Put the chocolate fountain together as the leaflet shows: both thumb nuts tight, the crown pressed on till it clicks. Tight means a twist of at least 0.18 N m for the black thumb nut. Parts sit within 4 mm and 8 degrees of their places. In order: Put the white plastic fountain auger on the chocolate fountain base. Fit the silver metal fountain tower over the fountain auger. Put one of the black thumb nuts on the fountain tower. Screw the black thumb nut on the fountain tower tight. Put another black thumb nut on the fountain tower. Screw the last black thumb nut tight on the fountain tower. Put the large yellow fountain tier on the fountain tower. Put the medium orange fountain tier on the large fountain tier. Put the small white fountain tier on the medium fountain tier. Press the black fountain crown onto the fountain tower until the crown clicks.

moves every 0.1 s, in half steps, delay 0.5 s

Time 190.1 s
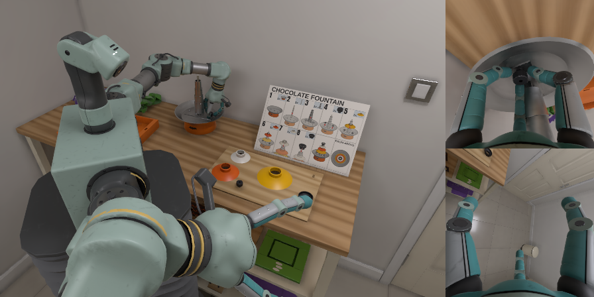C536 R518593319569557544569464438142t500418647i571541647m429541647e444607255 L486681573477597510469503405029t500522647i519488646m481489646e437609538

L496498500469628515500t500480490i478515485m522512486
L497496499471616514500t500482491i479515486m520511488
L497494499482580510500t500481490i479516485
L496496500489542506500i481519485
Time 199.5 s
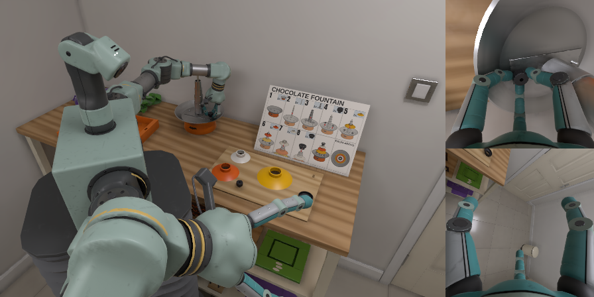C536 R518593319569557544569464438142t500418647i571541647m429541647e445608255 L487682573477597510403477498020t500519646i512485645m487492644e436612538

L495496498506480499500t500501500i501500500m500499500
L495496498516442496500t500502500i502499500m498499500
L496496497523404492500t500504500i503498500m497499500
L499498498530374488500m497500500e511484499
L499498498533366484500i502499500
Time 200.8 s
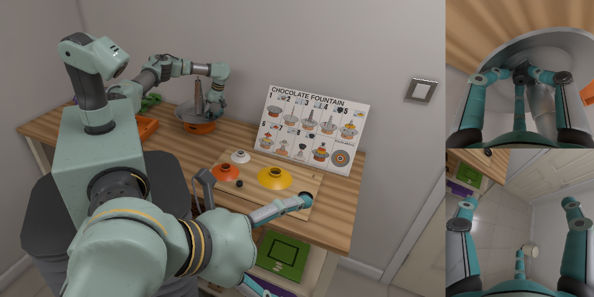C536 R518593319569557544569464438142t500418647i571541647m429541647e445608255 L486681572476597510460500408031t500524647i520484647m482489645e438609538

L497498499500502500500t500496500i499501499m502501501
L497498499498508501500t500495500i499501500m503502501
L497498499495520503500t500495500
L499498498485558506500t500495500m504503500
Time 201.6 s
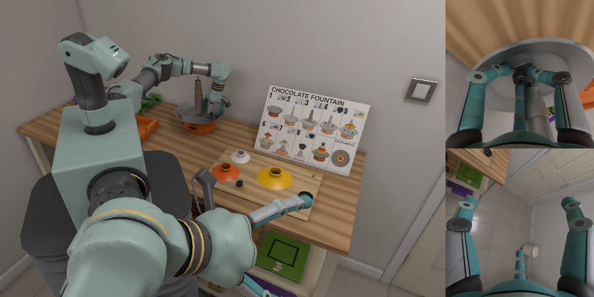C536 R518593319569557544569464438142t500418647i571541647m429541647e445608255 L486681573476597511467502406030t500521647i523487647m482490647e437609538

L499494498473616513500t500481490i478514486m522511486
L499494498481580511500t500483491i481514488m520508489
Lt500481490i481519486m522508487
Lt500480489i481522485m522508487
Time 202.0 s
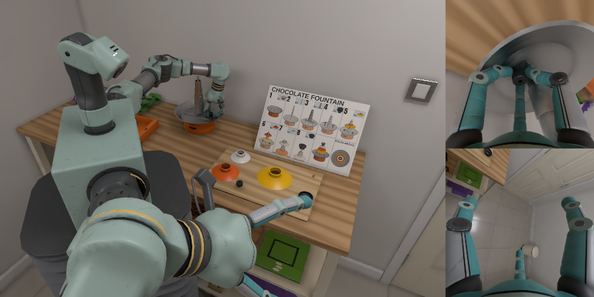C536 R518593319569557544569464438142t500418647i571541647m429541647e445608255 L486682573476597510423488437022t500518646i518489645m485492645e437611538

Li482523485
Li483524485m521507487
Lt500485492i484516489m516506491
L497494495503494501500t500495498i495507498m506502498
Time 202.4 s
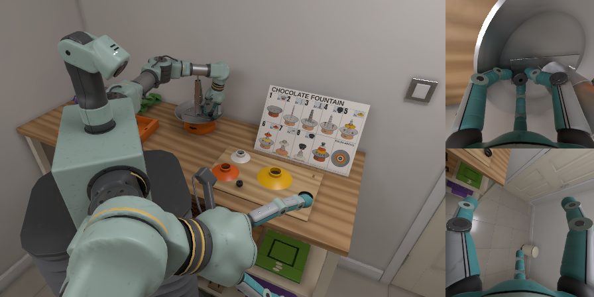C536 R518593319569557544569464438142t500418647i571541647m429541647e444608255 L486682573477597510403477495020t500518646i515484645m486495644e437612538

L497494495506480499500t500501500i501500500m499500500
L497494495513442495500t500502500i502499500m498499500
L498496496522404490500t500503500i503498500m498499500
L498496496529376486500
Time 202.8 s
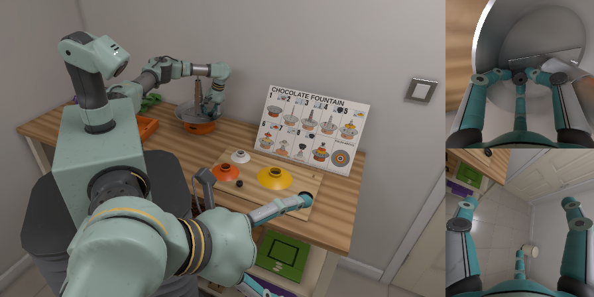C536 R518593319569557544569464438142t500418647i571541647m429541647e444608255 L486682573477597510403477497020t500518646i515484645m487494644e437612538

L499498498533368486500t500502500i501499500
L497498499532372487500i499500500m500501499
L499498498529384486500
L499498498520420491500i498501500
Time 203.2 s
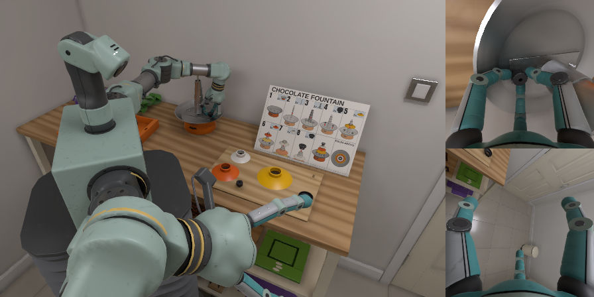C536 R518593319569557544569464438142t500418647i571541647m429541647e444608255 L486681573476597510405479478025t500520646i516484645m484493645e437611538

hold
hold
L497496499
hold
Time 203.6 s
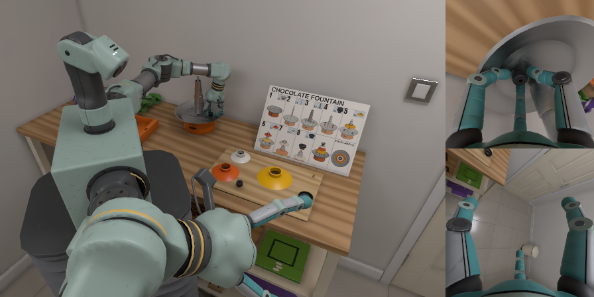C536 R518593319569557544569464438142t500418647i571541647m429541647e445608255 L486681573476597510446496416028t500522646i517483645m483492645e438610538

Lt500497501i502506502m497497502
L497496499497506499500t500496501m497496502
L497498499494520501500t500495500i501506501
L497500499485558506500t500498499i502502500m500499500e500502500
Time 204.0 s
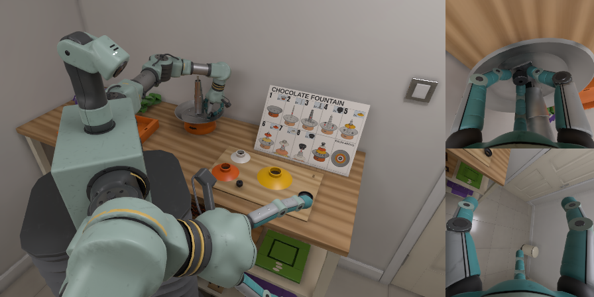C536 R518593319569557544569464438142t500418647i571541647m429541647e445608255 L486682573476597510469503405027t500523646i515484645m482492645e438609538

L497500499476596511500t500490495i491507495m511506495
L497500499471624514500t500483491i482512489m520512489
L497498499469632515500t500482490i480514487m521512488
L497496499469630515500t500485493i485512491m514508493
L496496500473616513500i486513492m515507493
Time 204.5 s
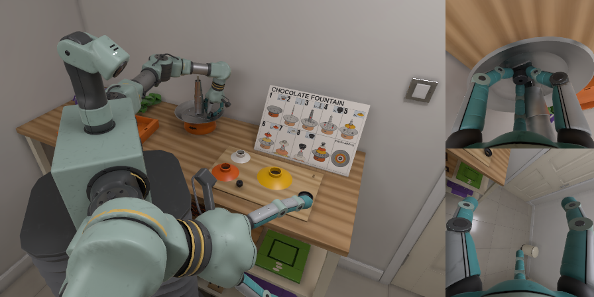C536 R518593319569557544569464438142t500418647i571541647m429541647e445608255 L486681572477597510463501407026t500520648i516488646m480489646e437610538

L496496500480580509500t500483492i485514490m516507492
Lt500481490i483516488m518508490
Lt500480489i481518486m520509489
Lt500480489
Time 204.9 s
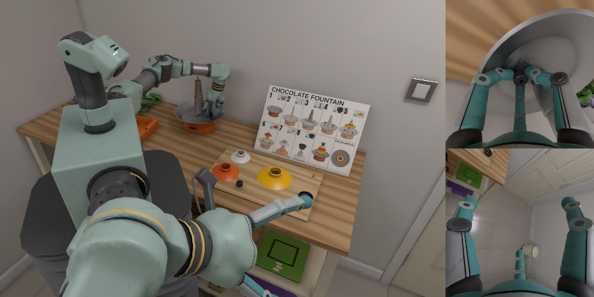C536 R518593319569557544569464438142t500418647i571541647m429541647e444608255 L486682572477597510413484454020t500519646i513488645m484492644e437611538

hold
Lt500485493i485513491m514507493
L496496500503492501500t500495498i495505498m505502498
L496496500506478499500t500501500i501500500m499500500
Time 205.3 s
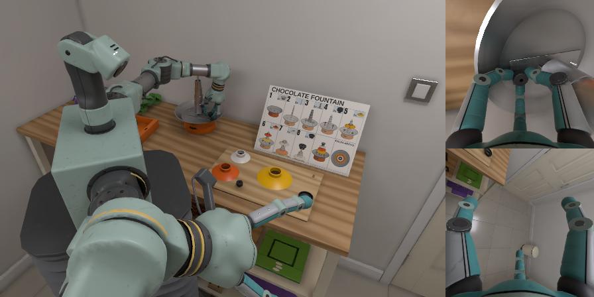C536 R518593319569557544569464438142t500418647i571541647m429541647e444608255 L486682572477597510403477498020t500519646i513487645m485492644e437613538

L496496500515442494500t500502500i502499500m498499500
L496498500524402489500t500503500i502499500m498499500
L497498499530374488500t500503500m498499500e511484499
L499498498532366487500i500499499
L500498500532372487500m500501500
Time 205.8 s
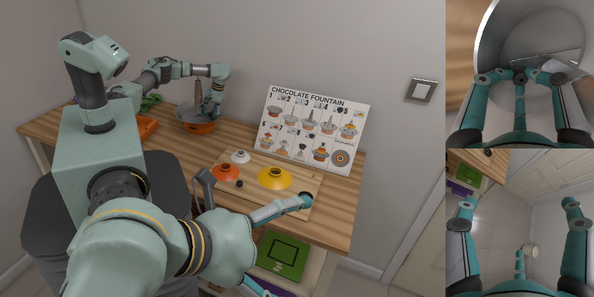C536 R518593319569557544569464438142t500418647i571541647m429541647e444608255 L486681572477597510403477496021t500519647i514487645m485492644e437612538

L500498500529384486500m501501500
L497498499520420491500
hold
hold
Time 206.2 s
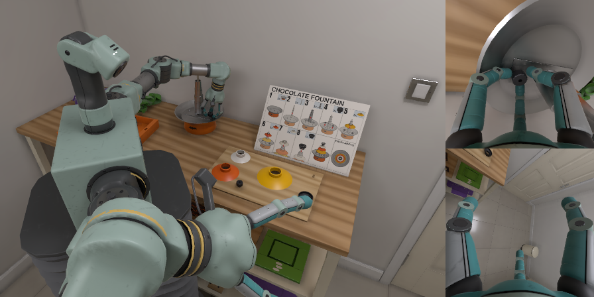C536 R518593319569557544569464438142t500418647i571541647m429541647e445608255 L486682573476597510419486443028t500523647i517485646m482490644e437610538

Li495499499m501502499
Li494499499
Lt500495500i501500501m497498502
L496498500498508501500t500494500i502500501
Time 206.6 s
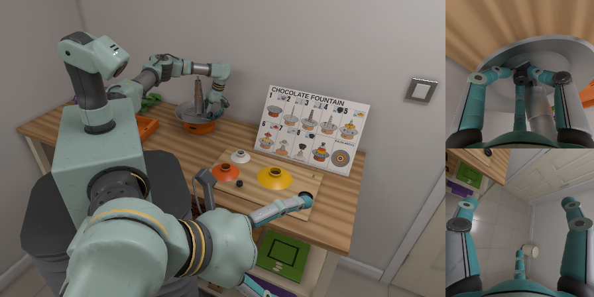C536 R518593319569557544569464438142t500418647i571541647m429541647e445608255 L487681572476597510467502406030t500523647i520486646m482490645e438609538

L496498500495522503500t500494500m497498502
L497498499485558506500t500494497i492506497m507504497
L498498501476596511500t500494496i491506496m509505496
L498498501470624512500t500492496i489507496m511506496
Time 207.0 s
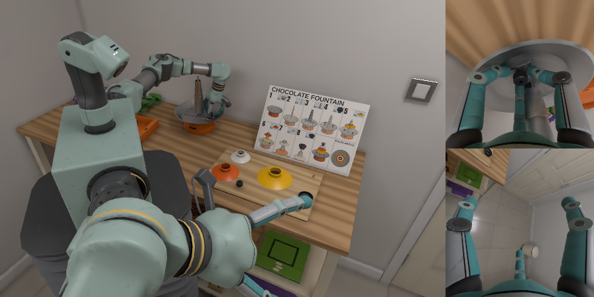C536 R518593319569557544569464438142t500418647i571541647m429541647e444608255 L487681572476597510470503405030t500522647i521486646m482489645e438609538

L498498501468634513500t500491496i491505496e501510502
L498496501468628513500t500490496i491505497m508504497
L497496499473616513500t500489495i491506496m509504496
L497496499481580511500t500488495i490508495m510505496
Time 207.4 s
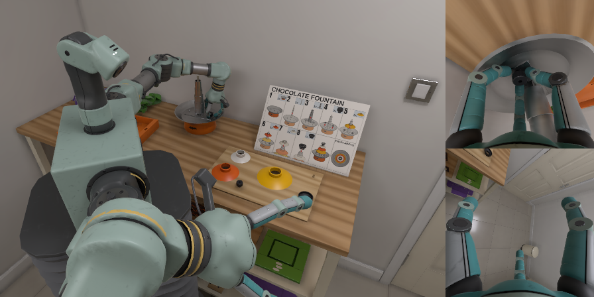C536 R518593319569557544569464438142t500418647i571541647m429541647e445608255 L486681572476597510445495417023t500518646i518489645m483491645e437610538

Li489511494m511505495
Lt500486494i490515493m512505495
Lt500485493i490517492m513505494
Lt500484492i489518492
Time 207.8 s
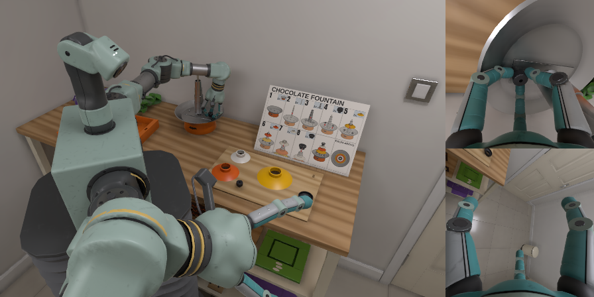C536 R518593319569557544569464438142t500418647i571541647m429541647e445608255 L486681572477597510404479479022t500518646i516487645m484492645e437612538

Lt500488494i489510494m510504495
L497498499502494499500t500496498i497505498m503502498
L497498499506480499500t500501500i501500500m499500500
L497498499515442494500t500502500i502499500m498499500
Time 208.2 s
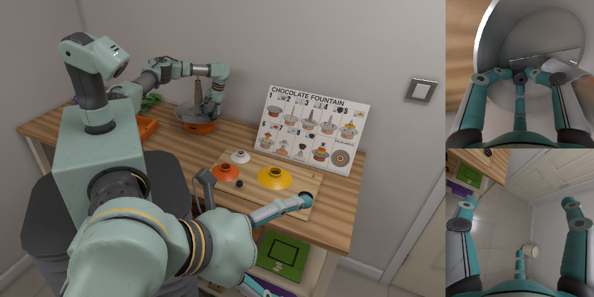C536 R518593319569557544569464438142t500418647i571541647m429541647e445608255 L486681573476597510403477498022t500519647i515486645m485493644e437612538

L497498499525404491500t500503500i503498500m497499500
L497498499529376486500t500504500i503498500m497499500
L499496498531368485500t500504500e509484500
L499496498531372485500t500503500i502501501m499499501
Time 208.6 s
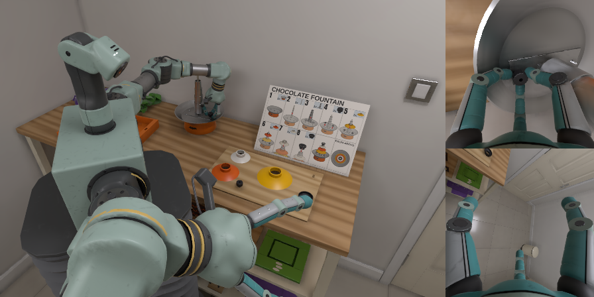C536 R518593319569557544569464438142t500418647i571541647m429541647e445608255 L486681573477597510403477494023t500519647i516486645m485492644e437612538

L501496497529384486500i502500501
L499498498520420491500i501502501m499499501
Lm498498501
Li499502500
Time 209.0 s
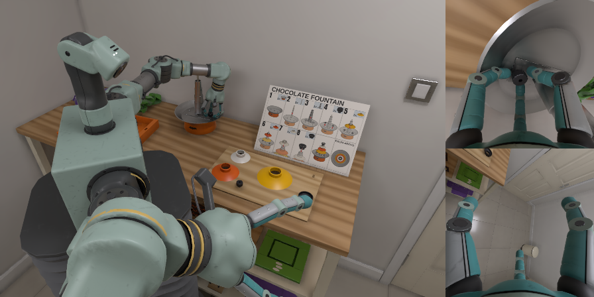C536 R518593319569557544569464438142t500418647i571541647m429541647e445608255 L486682573476597510425488435030t500524647i518485645m481491644e437611538

hold
hold
L497498499500500500500
Lt500495500i499501500m502501501
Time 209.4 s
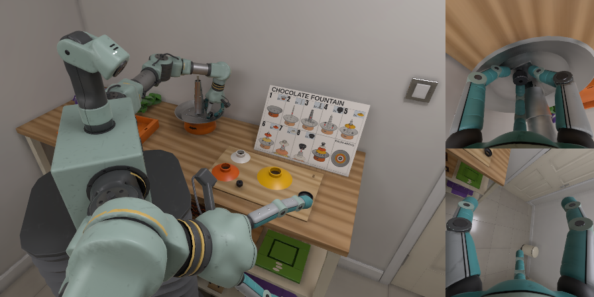C536 R518593319569557544569464438142t500418647i571541647m429541647e444608255 L486681572476597510469502405033t500525647i522486647m480490645e438609538

L497498499498506501500t500494500m503501501
L497498499495520503500t500494500i500501500m504502501
L497498499485558506500t500497500m505502500
L497496499476596511500t500496498i496502498m503502498
L497498499471624514500t500491496i488507495m510506495
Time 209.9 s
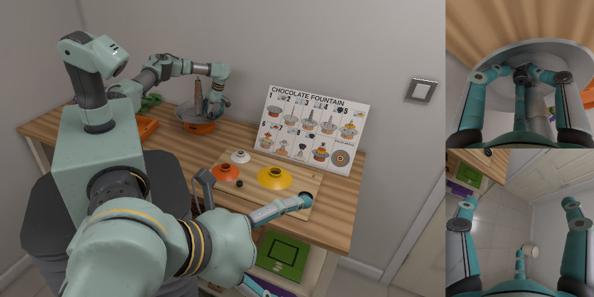C536 R518593319569557544569464438142t500418647i571541647m429541647e444608255 L486681573476597510469503405033t500524647i522487647m479488646e438609538

L499498498469632515500t500485493i481511491m516510490
L500496500468630513500t500482491i479513488m521511487
L499496498470616512500t500482490m521510487e500502500
Re500498500 L499496498480580509500i482514488m521508488
